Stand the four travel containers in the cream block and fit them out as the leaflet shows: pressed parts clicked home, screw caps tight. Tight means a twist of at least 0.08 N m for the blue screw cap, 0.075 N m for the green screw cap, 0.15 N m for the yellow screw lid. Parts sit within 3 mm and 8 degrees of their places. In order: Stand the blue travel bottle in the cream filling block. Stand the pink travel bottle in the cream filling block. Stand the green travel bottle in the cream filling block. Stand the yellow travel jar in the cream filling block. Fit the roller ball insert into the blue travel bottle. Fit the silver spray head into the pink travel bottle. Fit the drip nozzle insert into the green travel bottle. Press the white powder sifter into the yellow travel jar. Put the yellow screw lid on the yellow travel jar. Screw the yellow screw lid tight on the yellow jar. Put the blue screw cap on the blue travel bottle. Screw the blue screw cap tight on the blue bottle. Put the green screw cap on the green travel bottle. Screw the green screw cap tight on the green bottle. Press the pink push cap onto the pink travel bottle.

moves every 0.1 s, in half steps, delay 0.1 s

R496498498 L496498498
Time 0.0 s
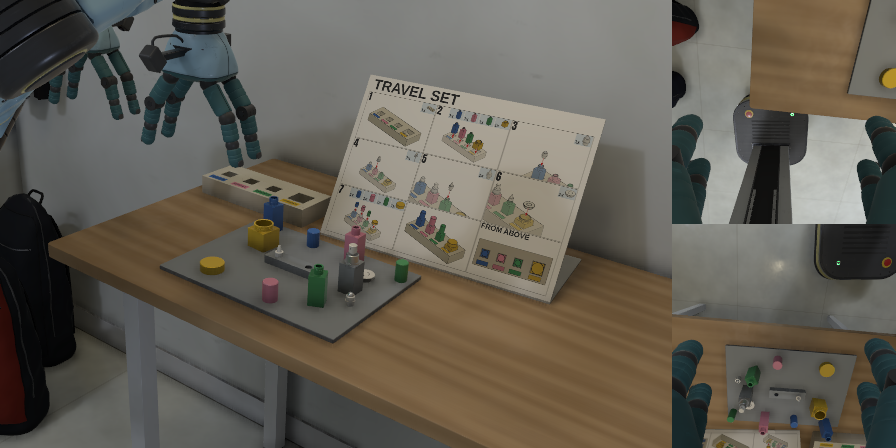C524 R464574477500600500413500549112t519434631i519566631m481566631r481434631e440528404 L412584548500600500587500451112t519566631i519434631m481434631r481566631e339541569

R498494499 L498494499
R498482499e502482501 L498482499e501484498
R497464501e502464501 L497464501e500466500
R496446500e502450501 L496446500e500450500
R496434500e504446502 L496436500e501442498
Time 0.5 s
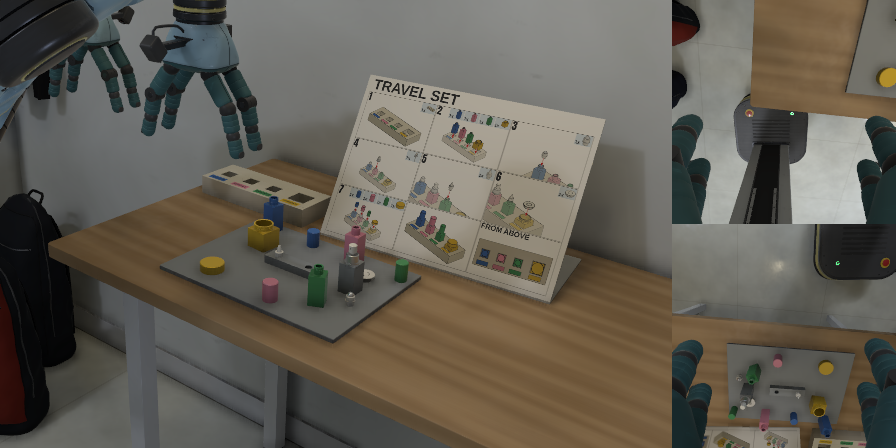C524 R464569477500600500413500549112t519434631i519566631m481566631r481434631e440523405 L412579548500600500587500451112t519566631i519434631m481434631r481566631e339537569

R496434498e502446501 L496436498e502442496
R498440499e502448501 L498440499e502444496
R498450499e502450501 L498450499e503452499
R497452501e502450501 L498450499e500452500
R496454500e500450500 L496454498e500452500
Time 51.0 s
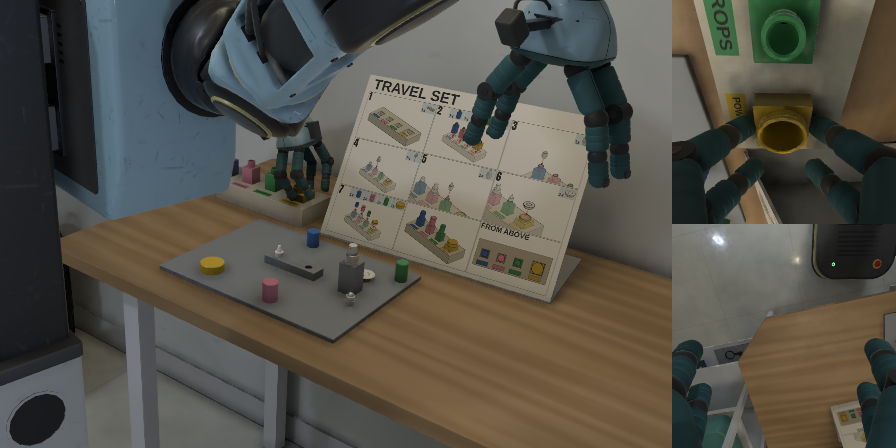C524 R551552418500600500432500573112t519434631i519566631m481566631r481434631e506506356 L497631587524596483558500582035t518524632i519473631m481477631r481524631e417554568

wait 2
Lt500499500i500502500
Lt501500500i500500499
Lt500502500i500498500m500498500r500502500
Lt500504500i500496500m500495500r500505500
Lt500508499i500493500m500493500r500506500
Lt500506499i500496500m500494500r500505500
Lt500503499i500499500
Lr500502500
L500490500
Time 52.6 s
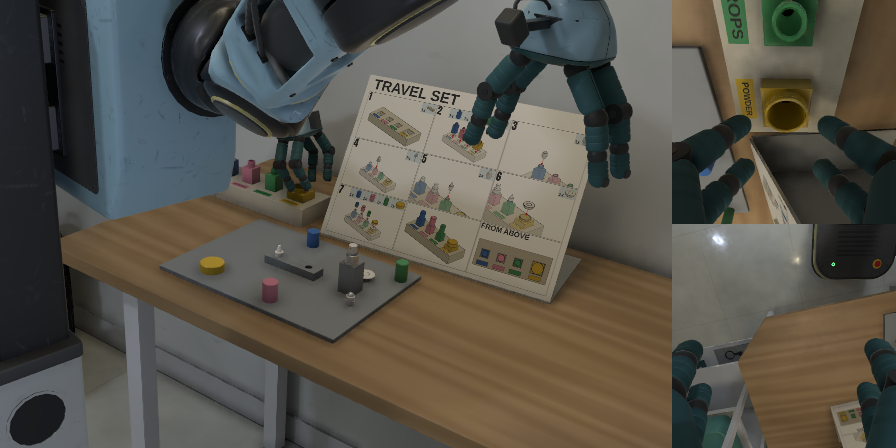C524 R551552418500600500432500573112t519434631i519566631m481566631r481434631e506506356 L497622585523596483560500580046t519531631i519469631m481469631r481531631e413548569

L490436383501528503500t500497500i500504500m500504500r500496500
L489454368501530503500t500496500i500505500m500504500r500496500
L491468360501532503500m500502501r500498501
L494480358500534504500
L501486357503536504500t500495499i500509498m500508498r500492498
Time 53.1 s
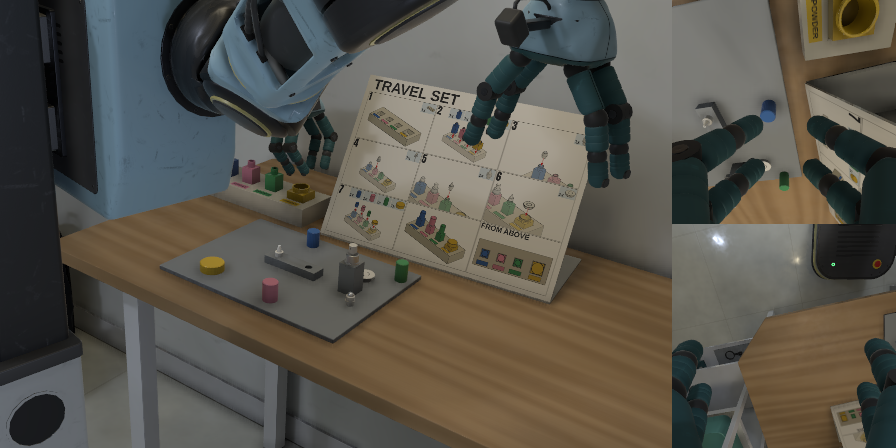C524 R551552418500600500432500573112t519434631i519566631m481566631r481434631e506506356 L495611559518596481575499566027t519522631i519479631m481479631r481522631e410544570

L512492358503536504500t500485495i500524490m500524491r500476491
L525498360503536504500t500496499i500508498m500507498r500492498e578500488
L536502363501536503500t500503502i500494502m500495502r500505502e596504479
L548508367501534503500t500508503e608506470
L555516371502534501500m500490503
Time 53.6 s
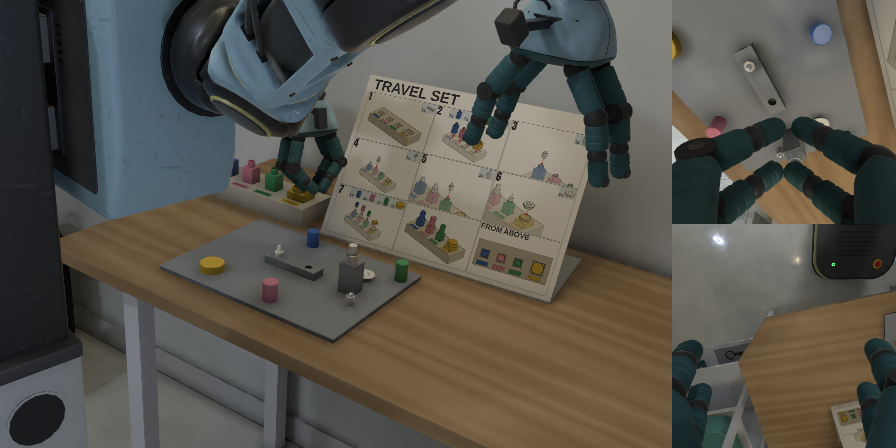C524 R551552418500600500432500573112t519434631i519566631m481566631r481434631e506506356 L500610532511597480588500547008t519515629i519491628m481490628r481510628e423544568

L557528374503532499500r500505501
L557542381503530499500
L548556397503526499500
L536568422503522499500
L521568450501516498500
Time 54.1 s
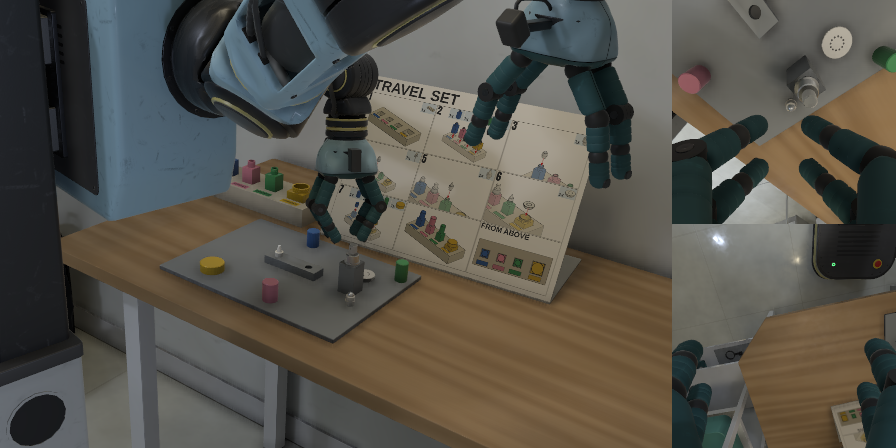C524 R551552418500600500432500573112t519434631i519566631m481566631r481434631e506506356 L513618504504598480597501523023t519520631i519481631m481480631r481520631e450550555

L508556475501510498500
L500536491
hold
hold
hold
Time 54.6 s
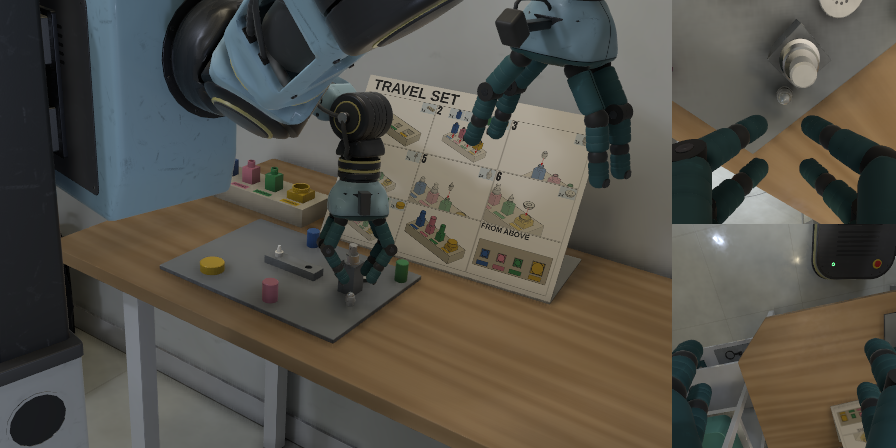C524 R551552418500600500432500573112t519434631i519566631m481566631r481434631e506506356 L516628499503598480599501517023t519520631i519481631m481480631r481520631e453554551

hold
L499510502
L499520502
L497532501
L497536501
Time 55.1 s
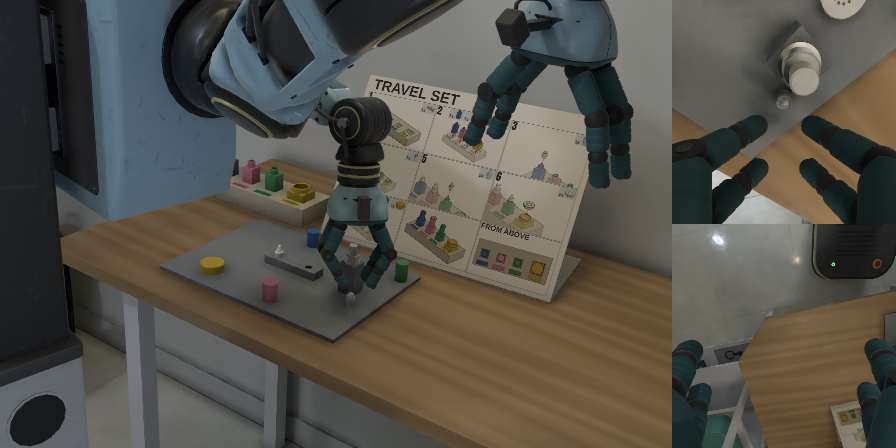C524 R551552418500600500432500573112t519434631i519566631m481566631r481434631e506506356 L516630499503598481599500517023t519520631i519481631m481480631r481520631e453555551

L497536501
L497534501
L497528501
L498520499
L498510499
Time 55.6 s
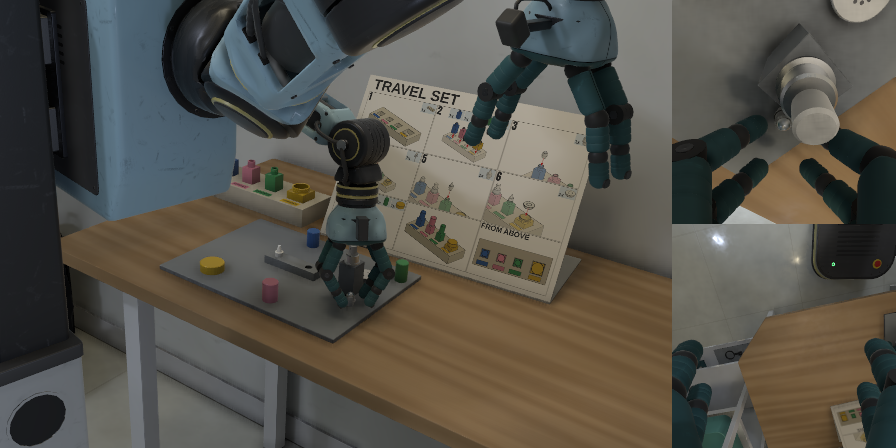C524 R551552418500600500432500573112t519434631i519566631m481566631r481434631e506506356 L516637499503598480599501517023t519520631i519481631m481480631r481520631e453559549

hold
hold
Lt500495500i500505500m500505500r500495500
hold
Li500506500
Lt500495500i500506500m500505500r500495500
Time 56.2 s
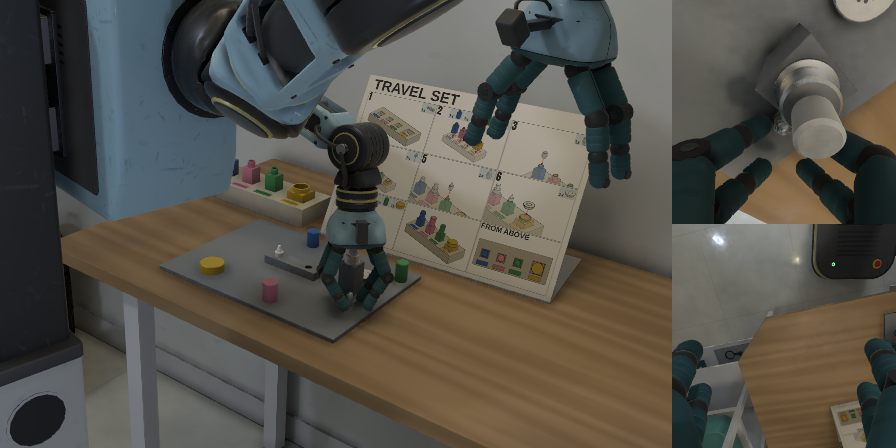C524 R551552418500600500432500573112t519434631i519566631m481566631r481434631e506506356 L516638499503598481599500517016t519516631i519484631m481484631r481517631e453559549

Lt500495500i500505500m500505500r500495500
Lt500495500i500506500r500495500
Lt500501500i500501499m500505500r500495500
Lm500505500r500495500
Lm500505500r500495500
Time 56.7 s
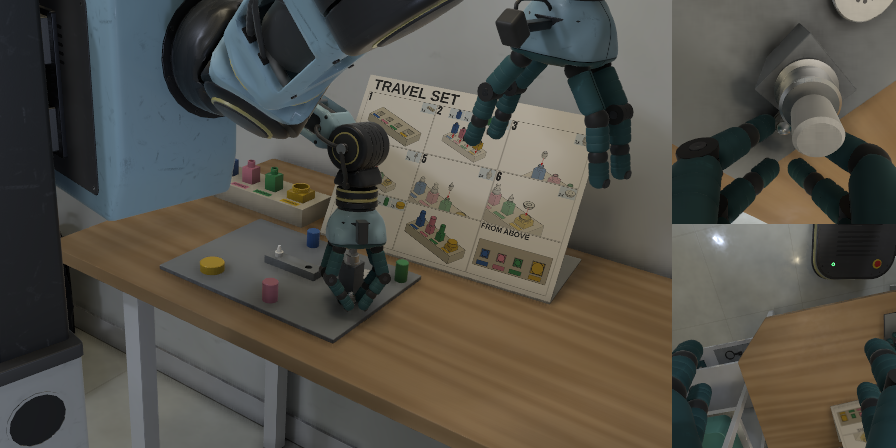C524 R551552418500600500432500573112t519434631i519566631m481566631r481434631e506506356 L516638499503598481599500517011t519514632i519487632m481490631r481510631e453559549

Lm500505500r500495500
Lt500496499i500504499m500503499r500497499
Lt500491497i500512496m500509495r500491495
Lt500487495i500518492m500516491r500484491
Lt500487494i500520490m500517490r500483490
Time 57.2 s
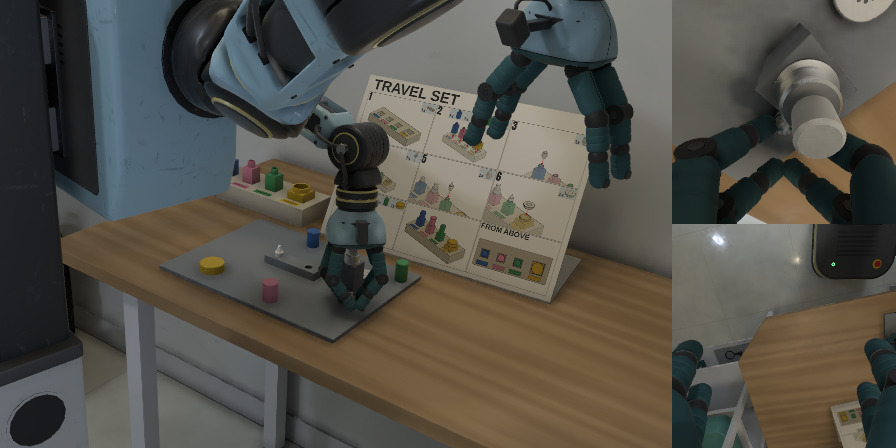C524 R551552418500600500432500573112t519434631i519566631m481566631r481434631e506506356 L516638499503598481599500517009t519513631i519488631m481494630r481506630e453559549

L497498501m500517491r500483491
L497494501i500520491
L497488501
L498478499
L498470499
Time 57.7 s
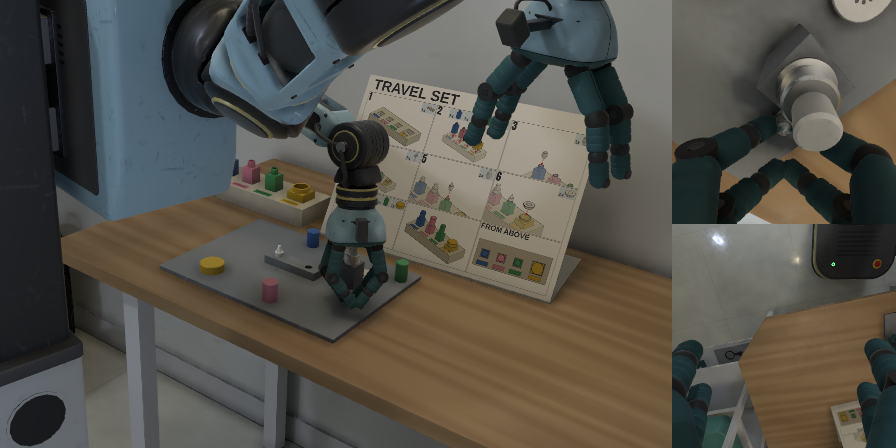C524 R551552418500600500432500573112t519434631i519566631m481566631r481434631e506506356 L516637499503598481599500517008t519512630i519488631m481495630r481505630e453559549

L498468499
L497472501
hold
L497492501
hold
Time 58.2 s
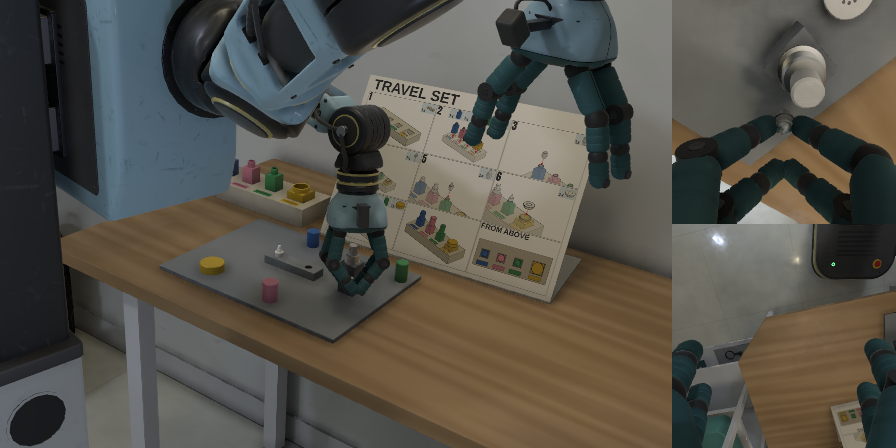C524 R551552418500600500432500573112t519434631i519566631m481566631r481434631e506506356 L516632499503598481599500517008t519512630i519488631m481495630r481505630e453556550

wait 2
L497484501
L495464506
L485432524499502497500
L475412545498504499500
L459410576500508500500
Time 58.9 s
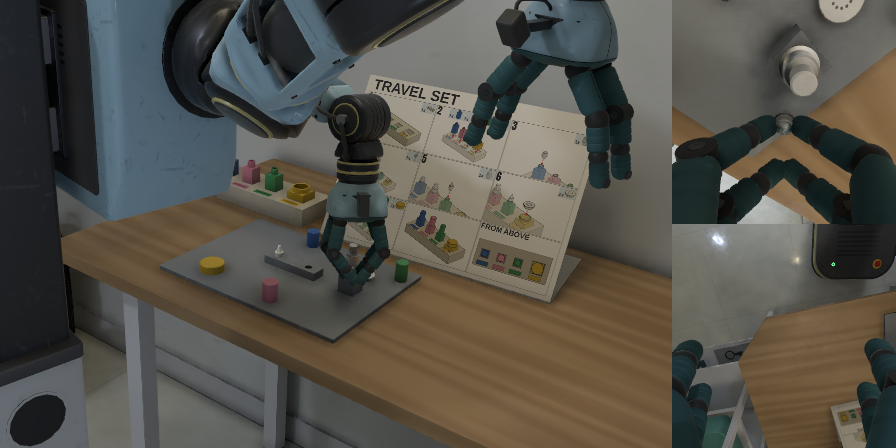C524 R551552418500600500432500573112t519434631i519566631m481566631r481434631e506506356 L515625501504598480599499516008t519512630i519488631m481495630r481505630e449552555

L450422598499508502500
L441444616499510502500e415460557
L436462625499510502500i500521490
L433478627502512501500
L432488629502512501500
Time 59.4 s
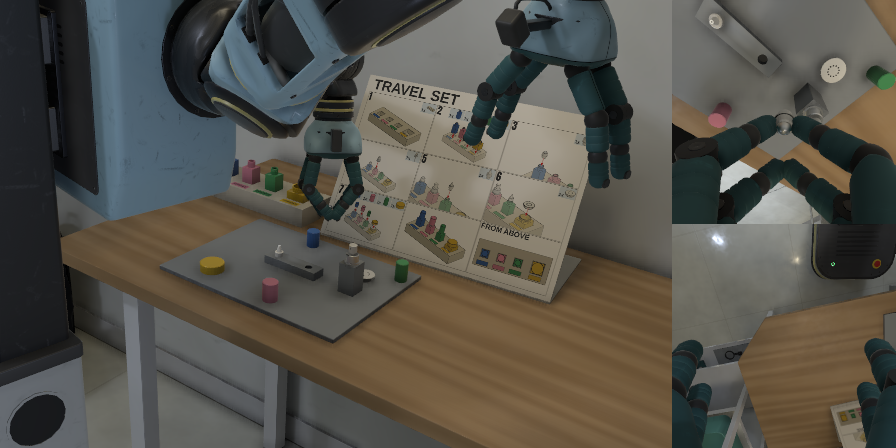C524 R551552418500600500432500573112t519434631i519566631m481566631r481434631e506506356 L505611520503598480599499511008t519512630i519488631m481495630r481505630e435545565

L431496631501512503500
L433504632499512502500
L433508632499512502500
L433512632502512501500
L431514631502512501500
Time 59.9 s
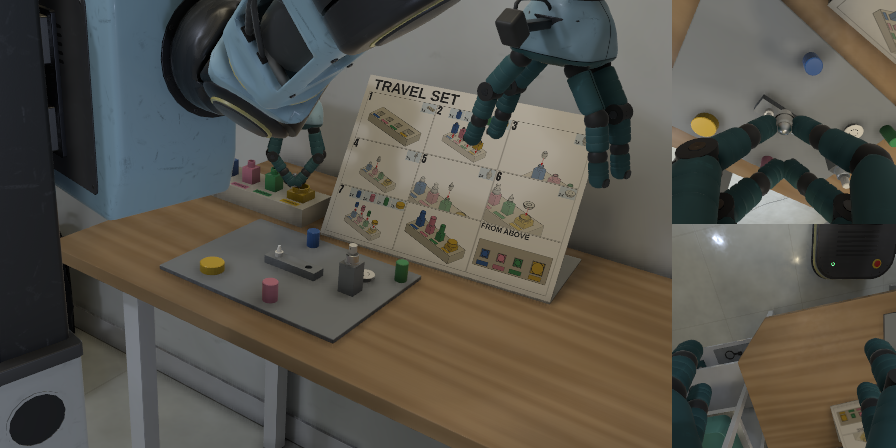C524 R551552418500600500432500573112t519434631i519566631m481566631r481434631e506506356 L490610548501598479600499502008t519512630i519488631m481495630r481505630e415543570

L432516629502510501500
L432516629502510501500
L434516630502510501500e467494499
L434514630502512501500
L434514630502510501500
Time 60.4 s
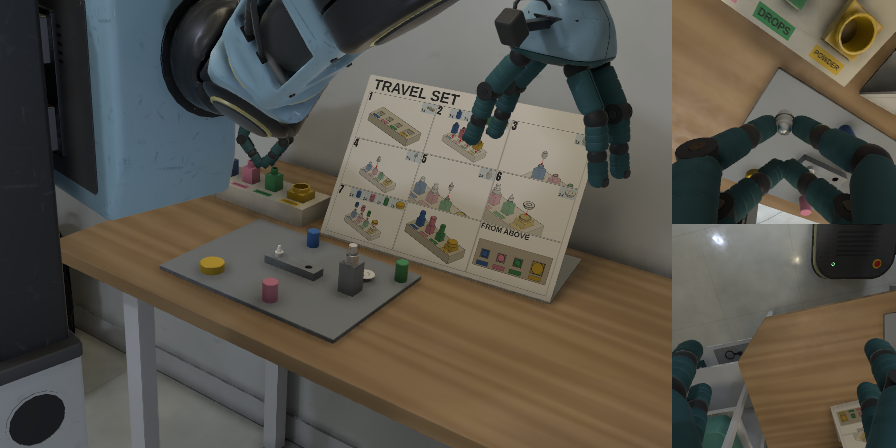C524 R551552418500600500432500573112t519434631i519566631m481566631r481434631e506506356 L474614579499598479600499493008t519512630i519488631m481495630r481505630e402543570

L434514628502510501500
L435516622502508501500
L445512607503506499500
L455510587503506499500
L468506562
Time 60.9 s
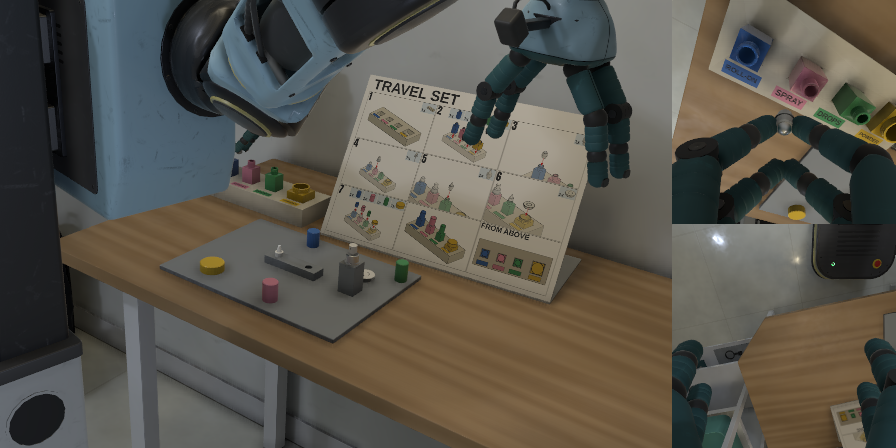C524 R551552418500600500432500573112t519434631i519566631m481566631r481434631e506506356 L461617603498598479599499487008t519512630i519488631m481495630r481505630e403544570

L477504540
L490502520
hold
L498500499502500501500
hold
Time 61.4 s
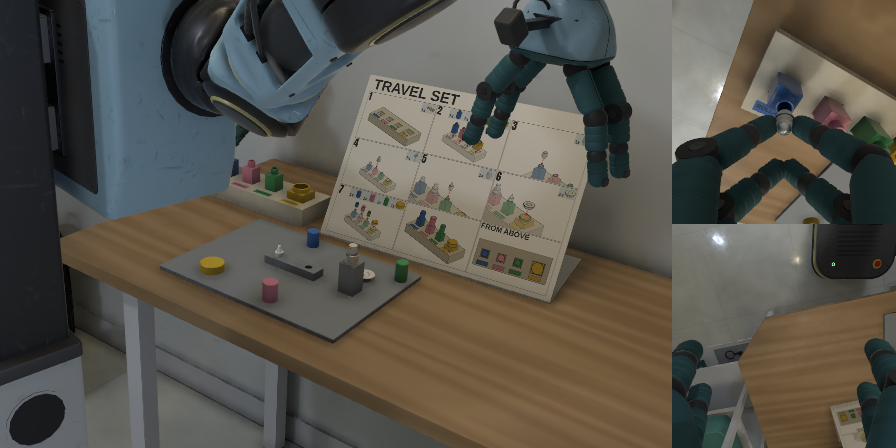C524 R551552418500600500432500573112t519434631i519566631m481566631r481434631e506506356 L456618612498598480599499486008t519512630i519488631m481495630r481505630e405545570

L498498499
hold
L498504499
L499510497502500501500
L499514497
L499514497t500489496i500521489
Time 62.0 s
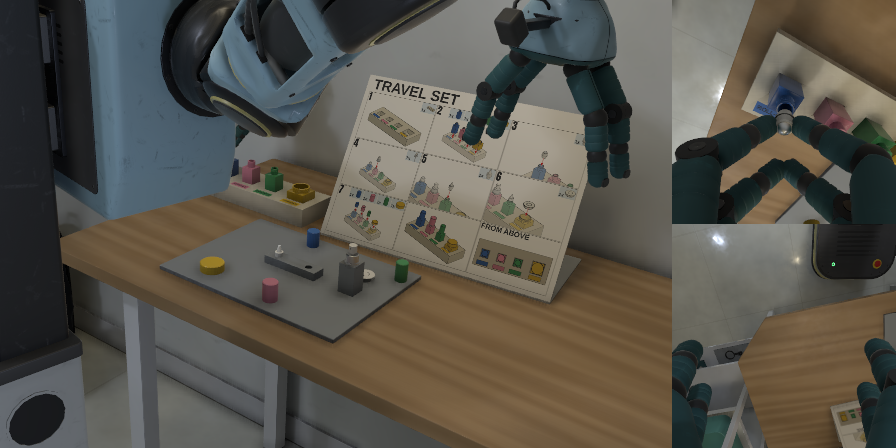C524 R551552418500600500432500573112t519434631i519566631m481566631r481434631e506506356 L456619612497598480599500486008t519512630i519488631m481495630r481505630e406546570

L498512499
L498512499
L498512499
L499514497
L499514497
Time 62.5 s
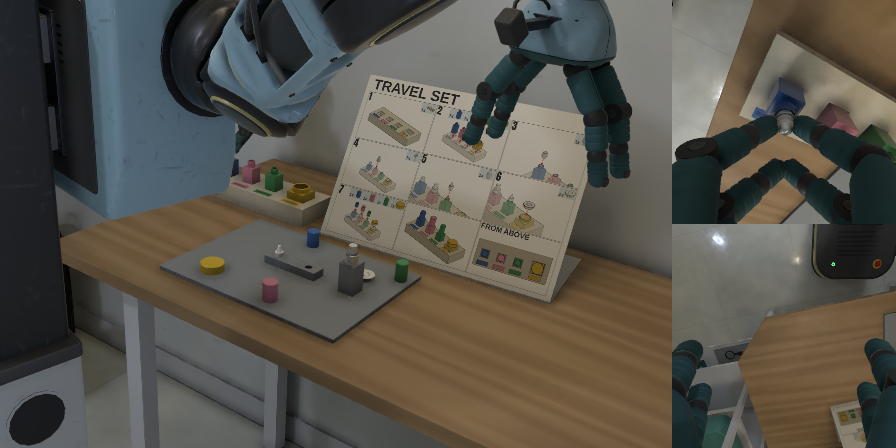C524 R551552418500600500432500573112t519434631i519566631m481566631r481434631e506506356 L456622612497598481599500486008t519513631i519489631m481495630r481505630e406547570

L499514497
L498516499
L498518499
hold
hold
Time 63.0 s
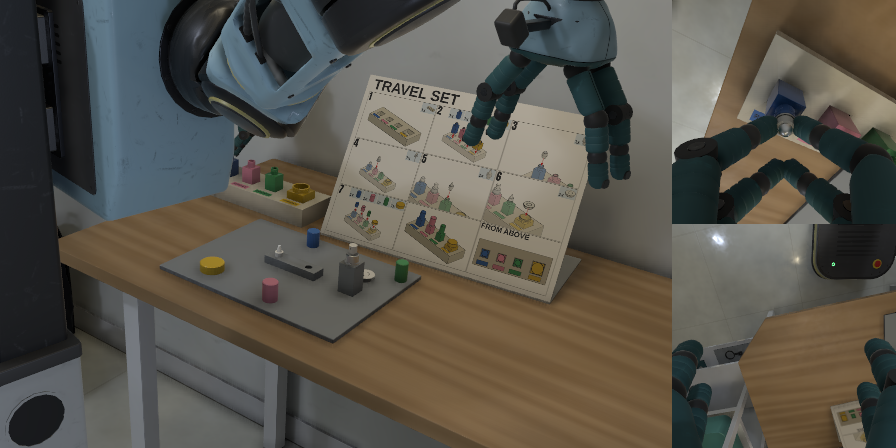C524 R551552417500600500432500573112t519434631i519566631m481566631r481434631e506506357 L456623612497598482599500486007t519512631i519489630m481495630r481505630e407547569

L497508501
L497502501
L497496501
L497490501
L498488499
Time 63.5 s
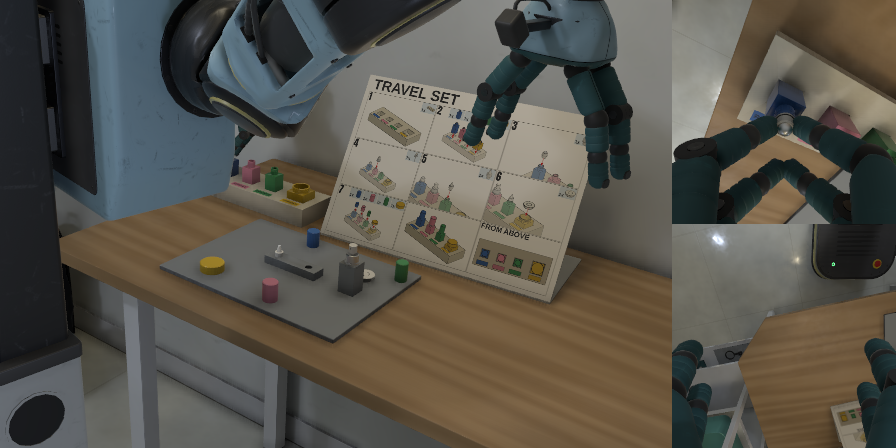C524 R551552418500600500432500573112t519434631i519566631m481566631r481434631e506506357 L456623612497598481599500486008t519513631i519489630m481495630r481505630e406547570

L499488497
hold
hold
hold
L498498499
hold
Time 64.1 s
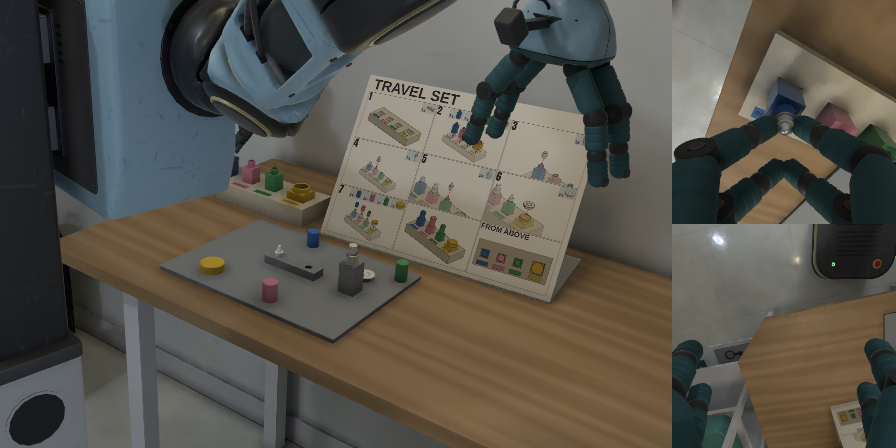C524 R551552418500600500432500573112t519434631i519566631m481566631r481434631e506506356 L456621612497598481599500486008t519513631i519489630m481495630r481505630e406547570

hold
hold
hold
L499498497
hold
hold
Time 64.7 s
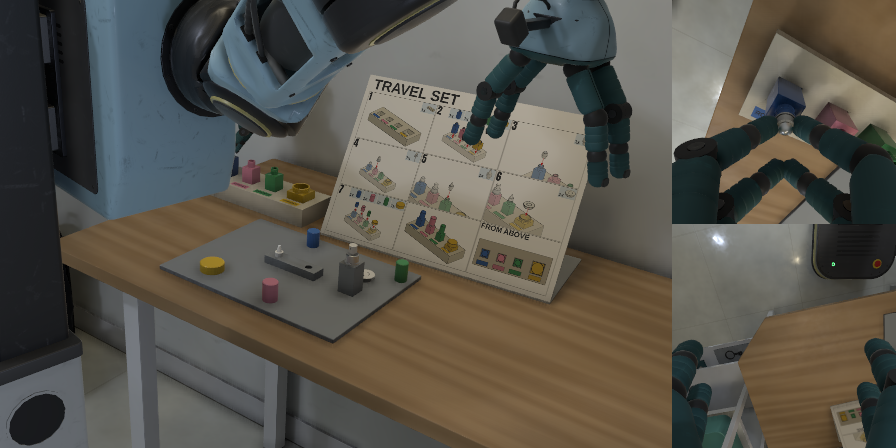C524 R551552418500600500432500573112t519434631i519566631m481566631r481434631e506506356 L456621612497598481599500486008t519513631i519489630m481495630r481505630e406547570

hold
L498502499
L498508499t500491497i500515494m500513494r500487494
Lt500497499i500505498m500504498r500496498
Lt500501500i500499500m500499500r500501500
Lt500503500i500497500m500497500r500503500
Lt500505500i500495500m500495500r500505500
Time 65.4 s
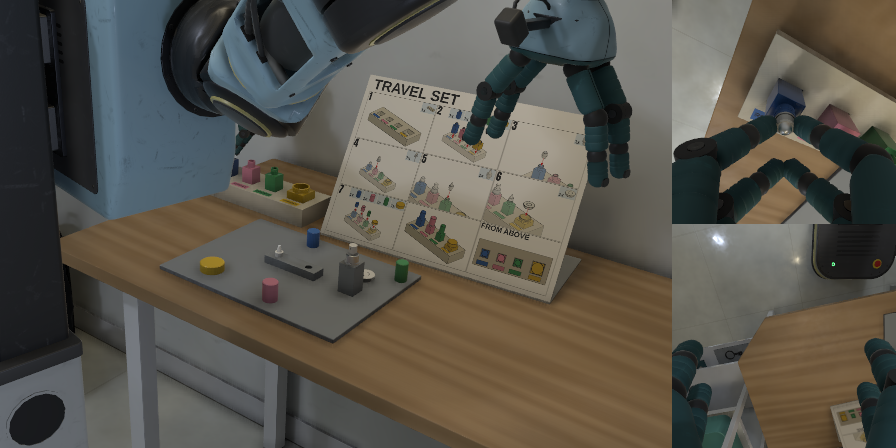C524 R551552418500600500432500573112t519434631i519566631m481566631r481434631e506506356 L456623612497598481599500486011t519514631i519487631m481493630r481507631e406547570

Lt500507500i500492500m500490500r500510500
Lt500504500i500494500m500490501r500510501
Lt500501500i500498500
L499496497r500505500
L499484497i500501500m500498500
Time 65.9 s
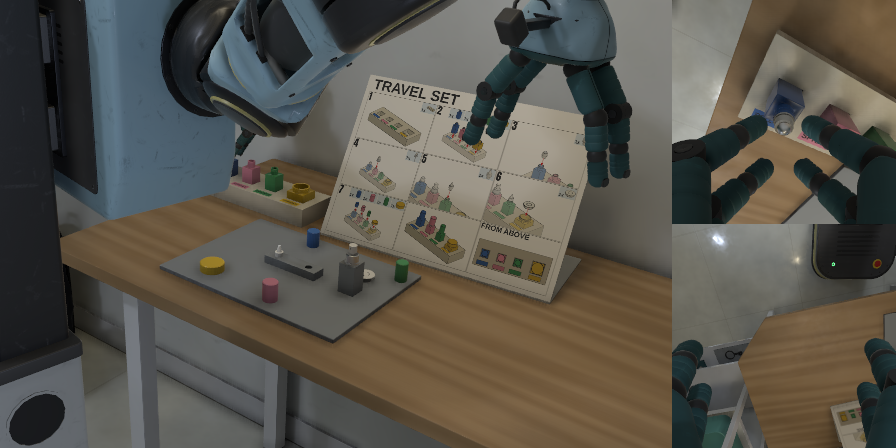C524 R551552418500600500432500573112t519434631i519566631m481566631r481434631e506506356 L456622612497598481599500486023t519520631i519481631m481483631r481517631e406547570

L503468490
L520460456m500499500
L542462418t500505500i500495500m500494500r500505500
L560474387e486482502
L568486371
